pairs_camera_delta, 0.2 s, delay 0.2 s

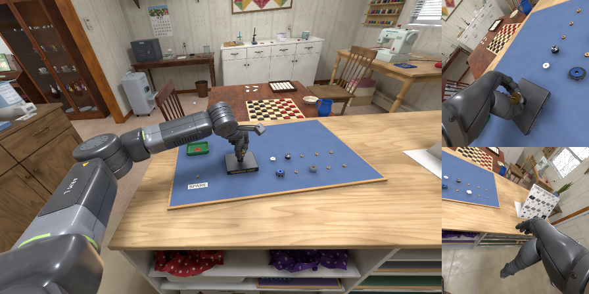R 425 88 147, 8 80 59, 51 -54 66, 96, tips 15 -12 123, 21 106 124, 4 106 125, -13 107 122, -28 104 102. L 75 23 661, 8 80 59, -41 57 -71, 24, tips 16 -27 124, 24 -66 125, 6 -67 125, -10 -43 55, -22 -41 51. Base. Head 31 29. Camera 492, -8 -80 -60

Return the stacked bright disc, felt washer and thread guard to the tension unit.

L: position x=+0 y=+0 z=+0 rotation rx=-0.1 ry=-0.4 rz=-0.3 grip=+6 thumb thumb_x=+0 thumb_y=+3 thumb_z=+0 index index_x=+0 index_y=-2 index_z=+0 middle middle_x=+0 middle_y=-4 middle_z=+0 ring ring_x=+0 ring_y=+0 ring_z=+0 little little_x=+0 little_y=+0 little_z=+0 | base forward=+0 left=+0 turn_left=+0.0
